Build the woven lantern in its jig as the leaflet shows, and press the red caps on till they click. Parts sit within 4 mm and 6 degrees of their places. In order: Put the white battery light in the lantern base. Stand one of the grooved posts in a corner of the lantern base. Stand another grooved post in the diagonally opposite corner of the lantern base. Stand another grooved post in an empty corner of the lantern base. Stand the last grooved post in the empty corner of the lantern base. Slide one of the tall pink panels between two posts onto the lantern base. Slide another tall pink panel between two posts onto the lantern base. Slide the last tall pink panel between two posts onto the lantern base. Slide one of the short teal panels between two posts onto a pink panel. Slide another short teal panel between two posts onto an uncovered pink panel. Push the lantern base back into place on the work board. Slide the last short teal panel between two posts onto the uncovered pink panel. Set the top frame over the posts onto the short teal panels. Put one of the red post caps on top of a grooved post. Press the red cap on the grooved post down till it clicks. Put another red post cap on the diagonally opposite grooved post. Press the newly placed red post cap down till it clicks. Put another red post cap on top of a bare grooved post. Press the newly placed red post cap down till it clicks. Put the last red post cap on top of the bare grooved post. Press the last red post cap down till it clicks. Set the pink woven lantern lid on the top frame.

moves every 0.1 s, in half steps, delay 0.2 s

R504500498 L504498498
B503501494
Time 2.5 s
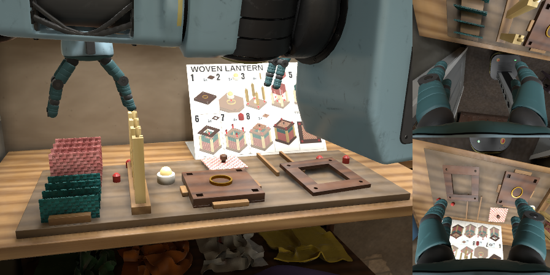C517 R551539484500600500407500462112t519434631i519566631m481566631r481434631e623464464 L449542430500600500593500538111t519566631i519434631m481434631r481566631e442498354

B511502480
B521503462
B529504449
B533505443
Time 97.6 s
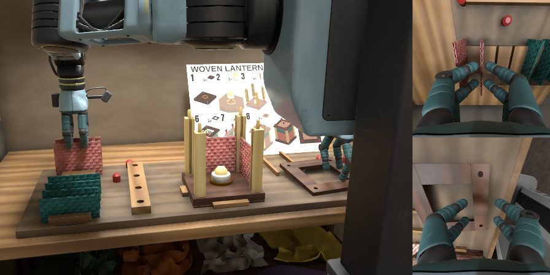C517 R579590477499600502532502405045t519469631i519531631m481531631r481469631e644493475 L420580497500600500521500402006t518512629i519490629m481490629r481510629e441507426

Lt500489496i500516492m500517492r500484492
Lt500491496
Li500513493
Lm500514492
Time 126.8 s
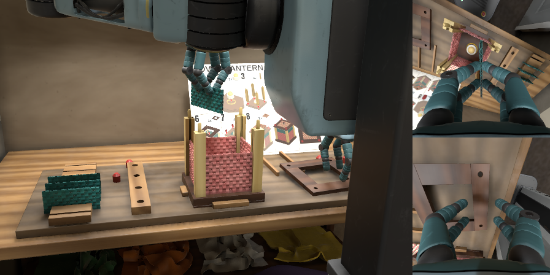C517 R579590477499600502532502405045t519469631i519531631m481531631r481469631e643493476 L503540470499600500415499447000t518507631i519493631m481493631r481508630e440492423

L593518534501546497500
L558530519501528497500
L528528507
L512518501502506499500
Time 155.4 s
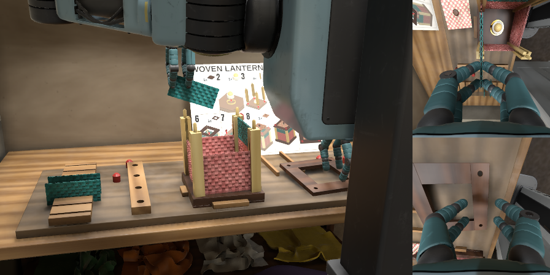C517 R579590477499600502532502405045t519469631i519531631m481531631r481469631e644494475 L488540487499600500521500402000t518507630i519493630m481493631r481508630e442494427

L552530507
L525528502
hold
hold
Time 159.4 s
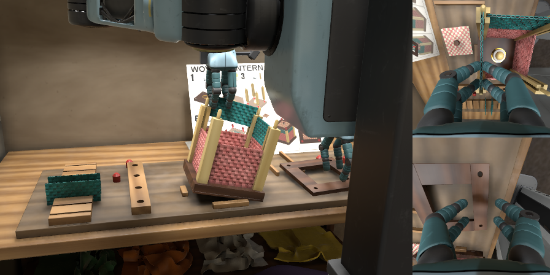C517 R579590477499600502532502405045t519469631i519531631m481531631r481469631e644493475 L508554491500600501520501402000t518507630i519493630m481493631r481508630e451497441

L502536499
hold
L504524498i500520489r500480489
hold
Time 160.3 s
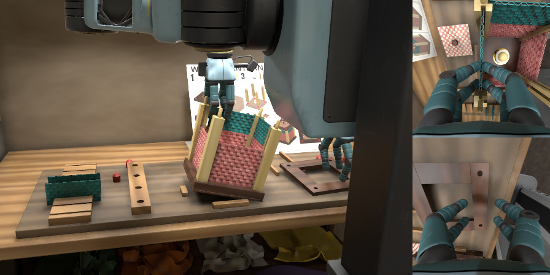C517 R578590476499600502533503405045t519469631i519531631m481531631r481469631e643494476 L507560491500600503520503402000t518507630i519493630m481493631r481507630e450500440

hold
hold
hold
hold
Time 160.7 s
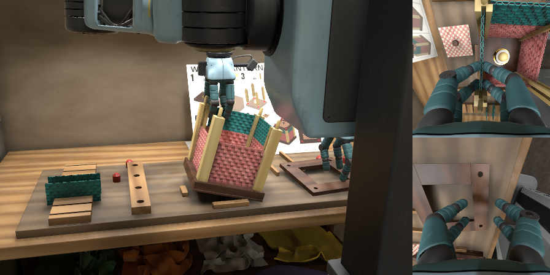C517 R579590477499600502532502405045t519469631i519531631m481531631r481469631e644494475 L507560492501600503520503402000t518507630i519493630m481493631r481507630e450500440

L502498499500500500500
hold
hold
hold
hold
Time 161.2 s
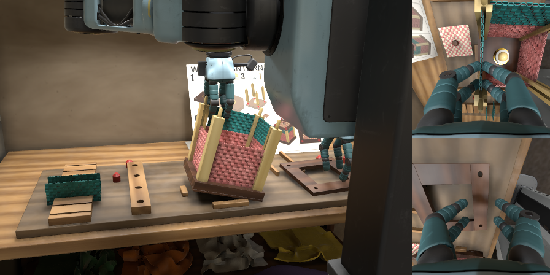C517 R579590477499600502532502405045t519469631i519531631m481531631r481469631e644494475 L507560491501600503519503402000t518507630i519493630m481493631r481507630e450500439

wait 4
Lt500493497i500511495m500511495r500490495
Lt500499500i500499500m500501500r500501500
Lt500502500i500498500m500498500r500502500
Lt500504500i500496500m500496500r500504500
Lt500506500i500494500m500493499r500506500
L501498497t500506500i500494500m500493499r500506500
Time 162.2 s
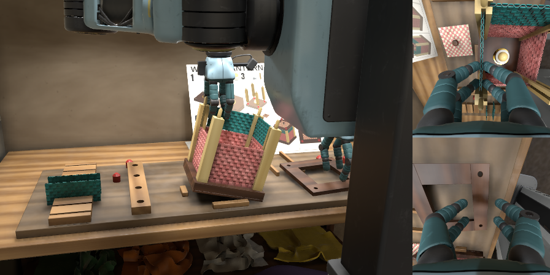C517 R579590477499600502532502405045t519469631i519531631m481531631r481469631e644493475 L507560491501600503519503402002t518509631i519491630m481491631r481509630e450500439

Li500496501m500495500
Lm500498500
Lr500501501
Li500499500
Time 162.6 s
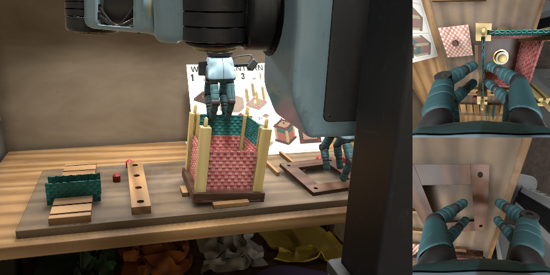C517 R579590477499600502532502405045t519469631i519531631m481531631r481469631e644493475 L507560491501600503519503402013t518515631i519485631m481484631r481515630e450500439

hold
hold
hold
L500488496499498503500
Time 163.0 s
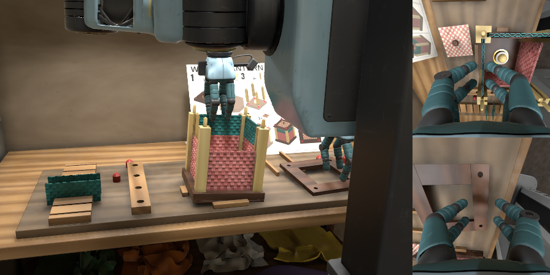C517 R579590477499600502532502405045t519469631i519531631m481531631r481469631e644493475 L507560491501600503520503402015t518516631i519484631m481484631r481516631e450500439

L496476491t500501500i500499500m500499500r500501499
L472458482
L445446473498500501500r500501500
L423456463i500499500
L413474459498500501500
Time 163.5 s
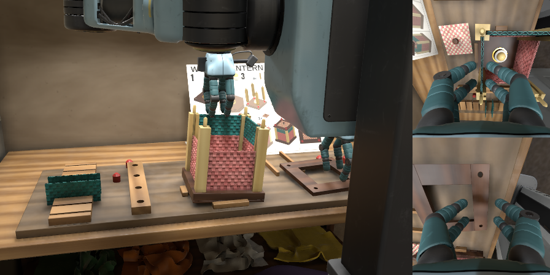C517 R579590477499600502532502405045t519469631i519531631m481531631r481469631e644493475 L506556491500600503520503402016t518516631i519484631m481484631r481516631e449499438

L397496453
L381512447
L372530443
L370546439496498502500
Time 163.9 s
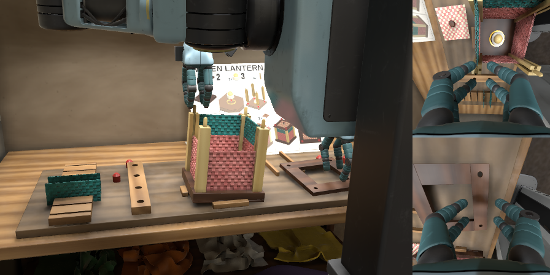C517 R579590477499600502532502405045t519469631i519531631m481531631r481469631e644493475 L492551484500600502520502402017t518517631i519483631m481483631r481517631e441498426

L371556441
L371562441
L371562441497500504500
L374562442
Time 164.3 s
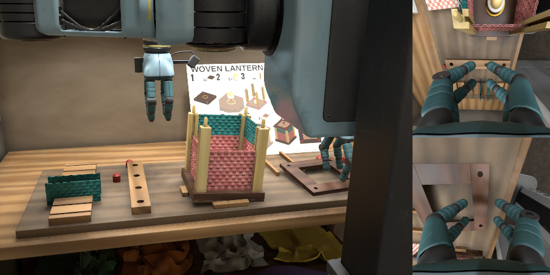C517 R579590477499600502532502405045t519469631i519531631m481531631r481469631e644493475 L471557475500600501521501402017t518517631i519483631m481483631r481517631e435502407

L374560442
L374562442
L382562445499498503500
L395560450
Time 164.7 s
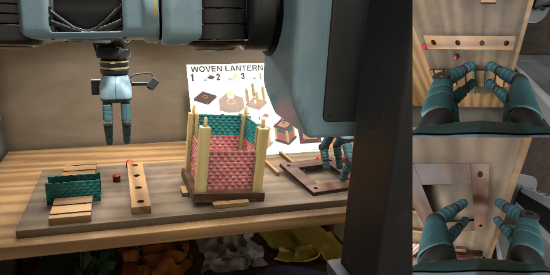C517 R579590477499600502532502405045t519469631i519531631m481531631r481469631e644494475 L449568466499600500521500402017t518517631i519483631m481483631r481517631e434503392

L426556464
L457550478499500503500
L482534489
L496518495
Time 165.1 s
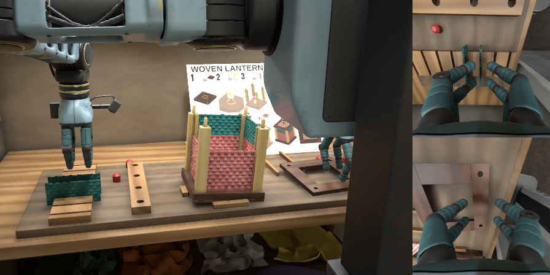C517 R579590477499600502532502405045t519469631i519531631m481531631r481469631e644494475 L431579458499600500522500402017t518517631i519483631m481483631r481517631e434503384

hold
L502500499
hold
hold
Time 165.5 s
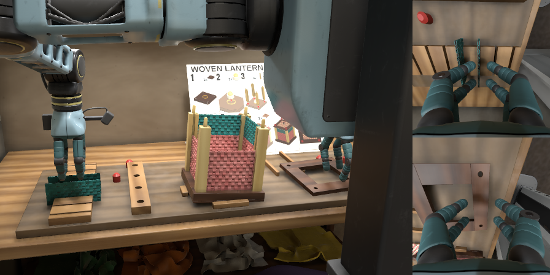C517 R579590477499600502532502405045t519469631i519531631m481531631r481469631e644494475 L428583457498600499521500402017t518517631i519483631m481483631r481517631e434503385

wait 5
L504498498
hold
hold
hold
L499512503501500497500
L498528505r500499500
L499536507500502496500t500497499i500506498m500506498r500493498
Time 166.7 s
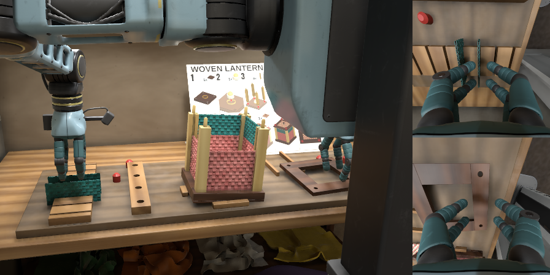C517 R579590477499600502532502405045t519469631i519531631m481531631r481469631e644494475 L429583457498600499521500402017t518517631i519483631m481483631r481517631e434503385

L500536504501502497500t500498500i500503500m500502500r500498500
L500524500t500495499i500508498m500507498r500492497
L502512499t500500501i500500501m500499501r500501501
Lt500497499i500506498m500506498r500493498
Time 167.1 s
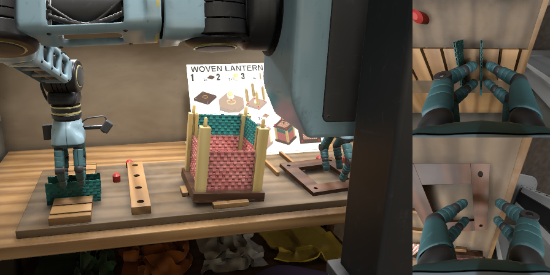C517 R579590477499600502532502405045t519469631i519531631m481531631r481469631e644494475 L428589458501600500521499402012t518515630i519486630m481486630r481513631e434504388

Lt500497501i500502501m500502501r500498501
Lm500502501r500497501
Lt500497501i500501502m500501502r500498502
Lt500496500i500503501m500503501r500497501
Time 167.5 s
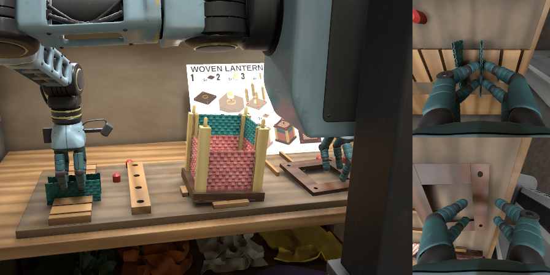C517 R579590477499600502532502405045t519469631i519531631m481531631r481469631e644494475 L428590458500600500521500402005t518511630i519490630m481490630r481509630e434504388

Lt500495500i500504500m500504500r500495500
Lt500495500i500503500m500501500r500499500
Lt500495498i500508497m500508497r500491496
Lt500491495i500517492m500517492r500483491
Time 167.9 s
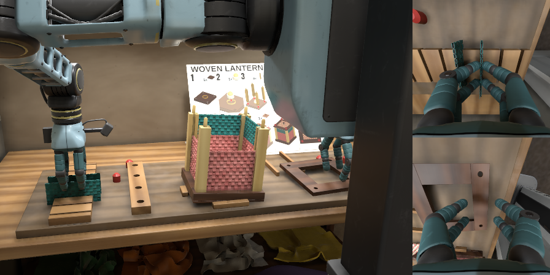C517 R579590477499600502532502405045t519469631i519531631m481531631r481469631e644494475 L428590458500600500521500402001t518508632i519491632m481491632r481508632e434504388

Lt500487491i500524486m500524486r500477486
Lt500487492m500522487r500478487
Lt500487493i500521487
Li500520488m500521488
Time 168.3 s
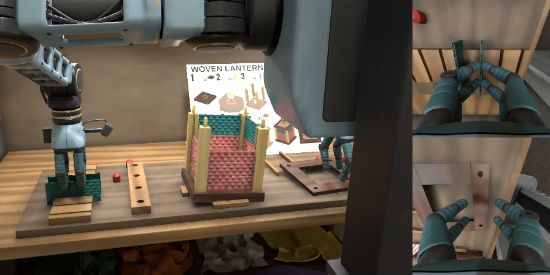C517 R579590477499600502532502405045t519469631i519531631m481531631r481469631e644494475 L428590458500600500521500402000t518507630i519493631m481492631r481506631e434504388

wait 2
L504476498
L511452499
L537426498
L565410498
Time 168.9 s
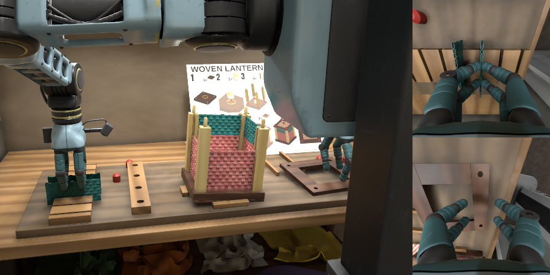C517 R579590477499600502532502405045t519469631i519531631m481531631r481469631e644494475 L428589458500600500521500402000t518507630i519493630m481492631r481506631e434504388

L590402500
L608404500
L617406501
L621408499
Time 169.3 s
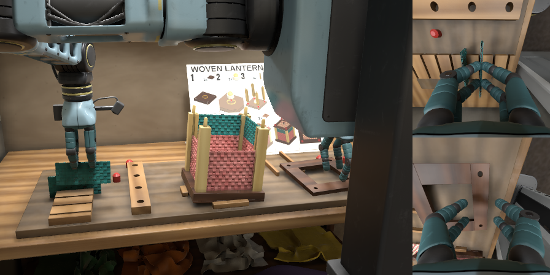C517 R579590477499600502532502405045t519469631i519531631m481531631r481469631e644494475 L436576458500600500521500402000t518507630i519493630m481492631r481506631e434502384

L621408499
L623410498
L623410500
L625414499
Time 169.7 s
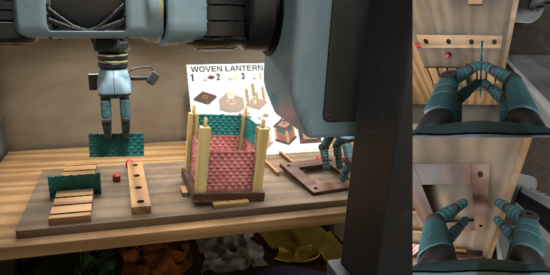C517 R579590477499600502532502405045t519469631i519531631m481531631r481469631e643494475 L456561459500600500521500402000t518507630i519493630m481492631r481506631e434502385

L631422501
L637434500e508486607
L645450499e518478624
L647466498
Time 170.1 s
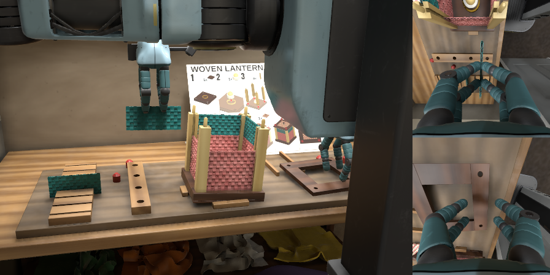C517 R579590477499600502532502405045t519469631i519531631m481531631r481469631e643494475 L476547459500600500521500402000t518507630i519493630m481492631r481506631e433501396

L642482498
L632494498
L598514498t500488495i500520489
L563528497
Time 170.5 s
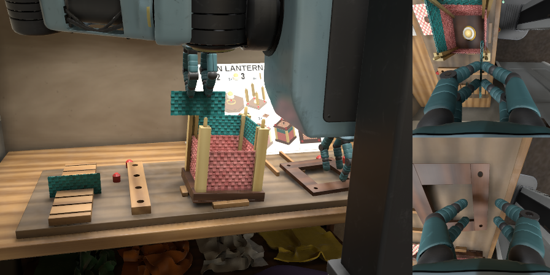C517 R579590477499600502532502405045t519469631i519531631m481531631r481469631e643494475 L499540460499600500521500402000t518507630i519493630m481492631r481506631e437498417

L531528495
hold
hold
L502508499501500497500
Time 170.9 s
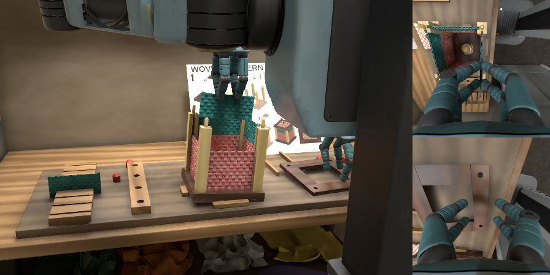C517 R579590477499600502532502405045t519469631i519531631m481531631r481469631e643493475 L511542460499600500521500402000t518507630i519493631m481492630r481506630e443497429

hold
Li500521488r500480490
hold
hold
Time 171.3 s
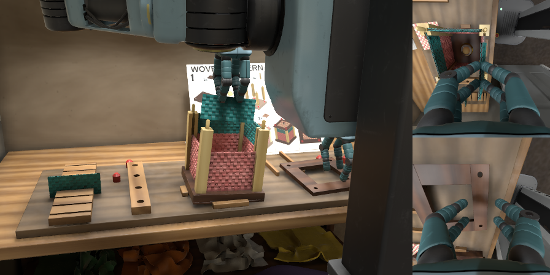C517 R579590477499600502532502405045t519469631i519531631m481531631r481469631e643494475 L512543459499600500521500402000t518506630i519492631m481491630r481505630e443498430

hold
hold
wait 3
L501500497
L499494498
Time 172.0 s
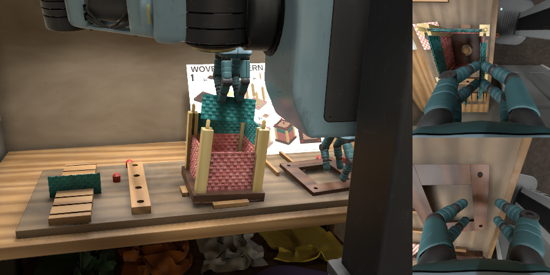C517 R579590477499600502532502405045t519469631i519531631m481531631r481469631e644494475 L512543459499600500521500402000t518506630i519492631m481491630r481505630e443498430

L499486498
L501482497
L501474497i500522487m500523487r500481490
L502466499
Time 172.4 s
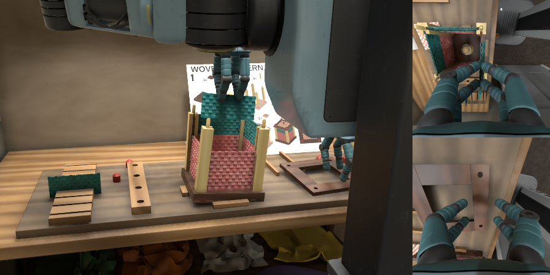C517 R579590477499600502532502405045t519469631i519531631m481531631r481469631e644494475 L512542459499600500521500402000t518506630i519493631m481491630r481506630e443497429

L501460497
L501462497
L501472497
hold
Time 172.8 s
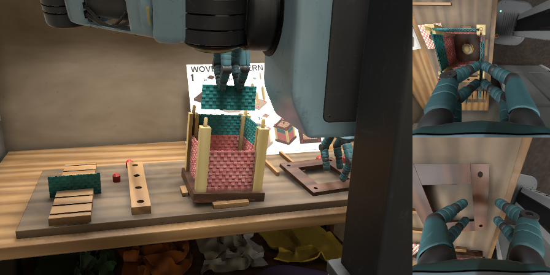C517 R579590477499600502532502405045t519469631i519531631m481531631r481469631e644494475 L512536459500600500521500402000t518506630i519493631m481492630r481506631e443496429

hold
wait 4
L501502497
hold
hold
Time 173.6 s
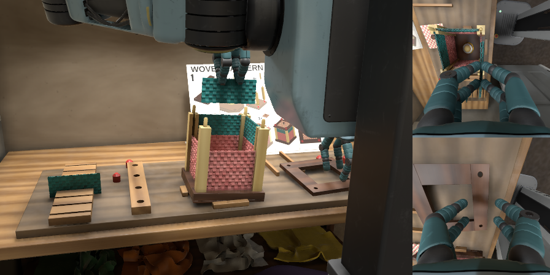C517 R579590477499600502532502405045t519469631i519531631m481531631r481469631e644494475 L512534459500600500521500402000t518506630i519493631m481492630r481506631e443494430

hold
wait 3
L509508500504498503500
L518518500508496503500
L525528502511496504500
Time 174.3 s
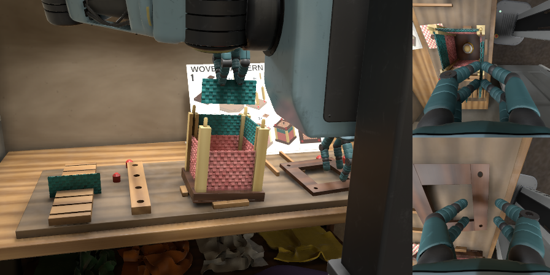C517 R579590477499600502532502405045t519469631i519531631m481531631r481469631e644494475 L512534459500600500521500402000t518506630i519493631m481492630r481506631e443495430

L527532501511496504500
L520532500510496502500
L513530499
L504528498
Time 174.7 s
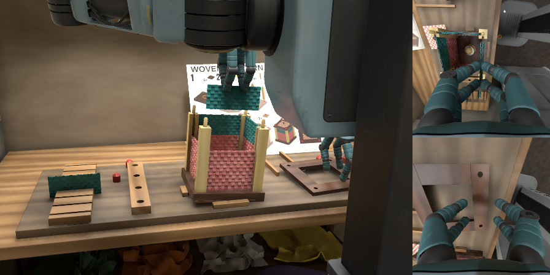C517 R579590477499600502532502405045t519469631i519531631m481531631r481469631e644494475 L515538460498600505523505403000t518506630i519493631m481492630r481506631e445495433

L501524497
L498518496501500502500
hold
hold
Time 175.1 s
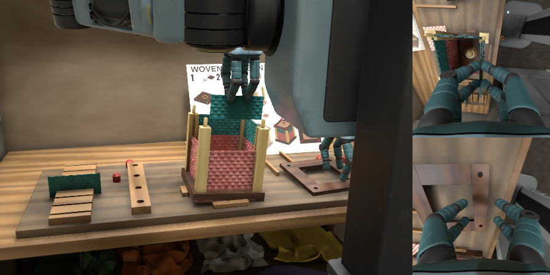C517 R579590477499600502532502405045t519469631i519531631m481531631r481469631e644494475 L516543460497600507524508403000t518506630i519493631m481492630r481506631e445497434

hold
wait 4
L502502499
L502506499
L502510499e500496500
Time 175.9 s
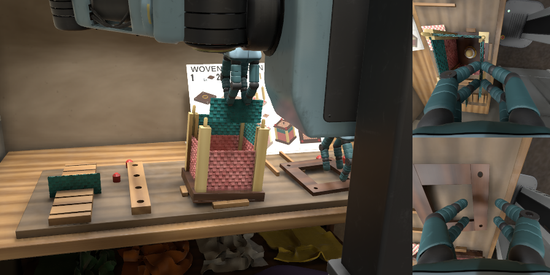C517 R579590477499600502532502405045t519469631i519531631m481531631r481469631e644494475 L516544460496600508524508403000t518506630i519493631m481492630r481506631e445498434

L499512498
L499512498
L499512498
L501514497
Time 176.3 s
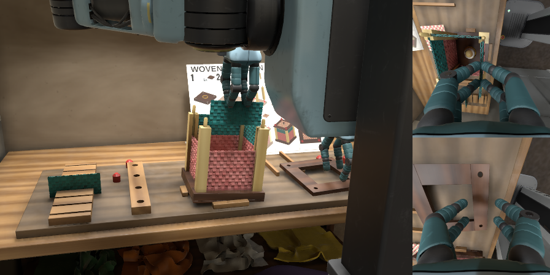C517 R579590477499600502532502405045t519469631i519531631m481531631r481469631e643493475 L516546460496600507524508403000t518506630i519493631m481492630r481506631e445497434

L501514497
L499514498
L499514498
L498514496
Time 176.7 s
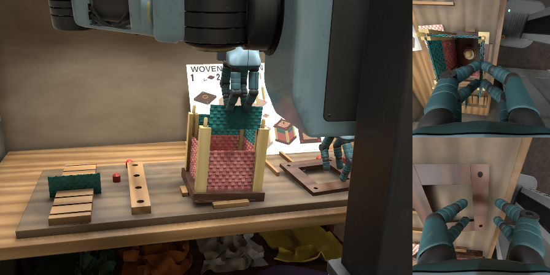C517 R579590477499600502532502405045t519469631i519531631m481531631r481469631e643493475 L516548460496600507524508403000t518506630i519493631m481492630r481506631e445498433

L500514496
L501512497
L501512497
L501514497
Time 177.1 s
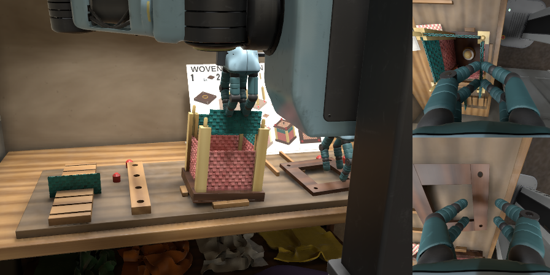C517 R579590477499600502532502405045t519469631i519531631m481531631r481469631e643493475 L515551460496600507524508403000t518506630i519493631m481492630r481506631e445499433

L499514498
L499514498
L499512498
L498512496
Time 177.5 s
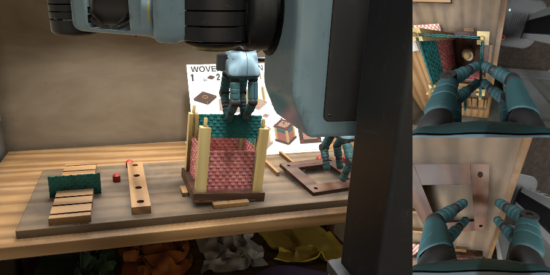C517 R579590477499600502532502405045t519469631i519531631m481531631r481469631e643493475 L516553460496600507524508403000t518506630i519493631m481492630r481506631e445500433

L499514498
L501514497
L501514497
L501512497
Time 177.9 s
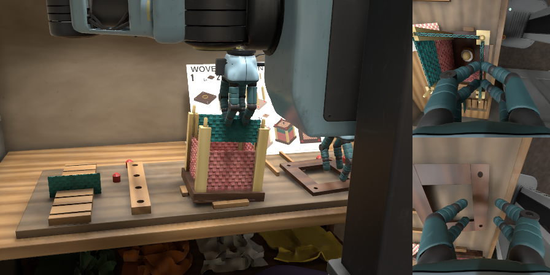C517 R579590477499600502532502405045t519469631i519531631m481531631r481469631e643493475 L515555460496600508524508403000t518506630i519493631m481492630r481506631e445501433

L499512498
L498514496
L498514496
L499512498
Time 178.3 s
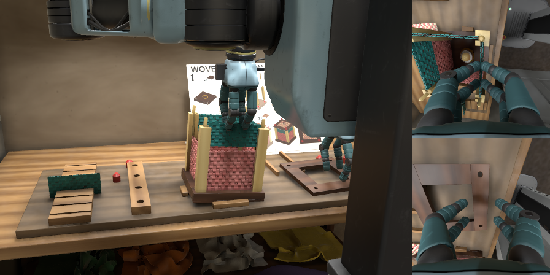C517 R579590477499600502532502405045t519469631i519531631m481531631r481469631e643493475 L515558460496600508524508403000t518506630i519493631m481492630r481506631e445503432

hold
hold
hold
Lt500491496i500517491m500517491r500485493
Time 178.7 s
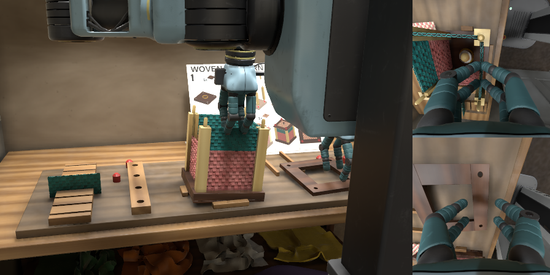C517 R579590477499600502532502405045t519469631i519531631m481531631r481469631e643493475 L515560460496600507524508403000t518506630i519493631m481492630r481506631e444504432

Lt500497499i500506498m500506498r500495498
Lt500501500i500499500m500499500r500501500
Lt500503500i500497500m500497500r500503500
L501500497t500505500i500495500m500495500r500505500
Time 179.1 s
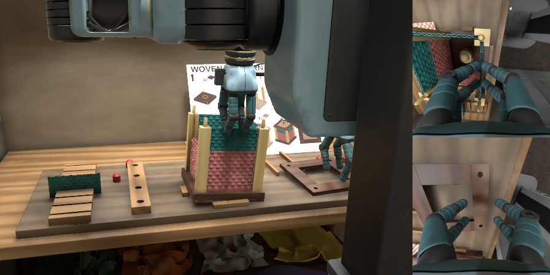C517 R579590477499600502532502405045t519469631i519531631m481531631r481469631e643493475 L515560460497600508524508403000t518507631i519492631m481491631r481507631e444504432

Lt500508500i500493500m500493500r500509500
Lm500495500r500507500
Lt500504500i500497500m500498500
Li500499500
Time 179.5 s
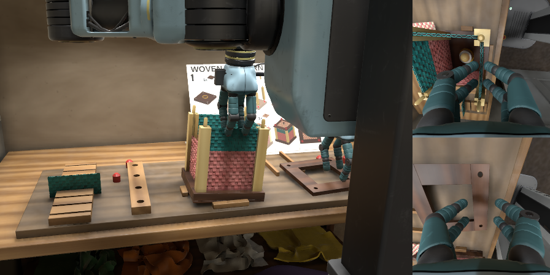C517 R579590477499600502532502405045t519469631i519531631m481531631r481469631e643493475 L515560460496600508524508403010t518513631i519487631m481485631r481513631e444504432

hold
hold
L501476497
L499452498500502500500
L496430500500514500500
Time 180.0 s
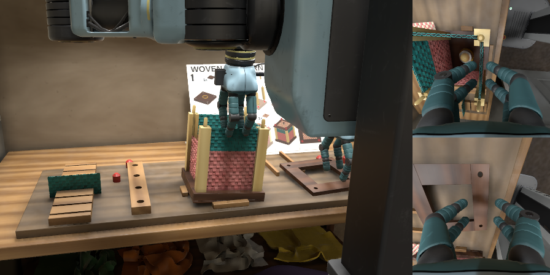C517 R579590477499600502532502405045t519469631i519531631m481531631r481469631e643493475 L515560460496600507524508403015t518516631i519485631m481485631r481516631e444504432

L489422501498530501500
L481436502498550501500
L473456504498566501500
L466476507498586501500
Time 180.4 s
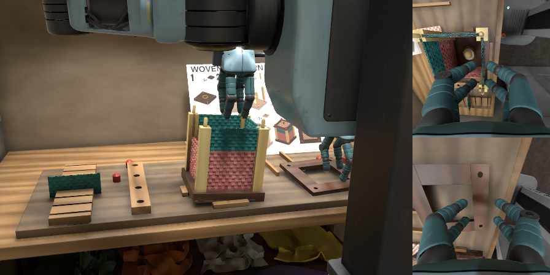C517 R579590477499600502532502405045t519469631i519531631m481531631r481469631e643493475 L514549460497600508514508401015t518516631i519485631m481485631r481516631e444500431

L460488508498602501500e475502452
L456494510498612501500e477502451
L453498509501616502500e482504451
L454498510503618501500e482506451
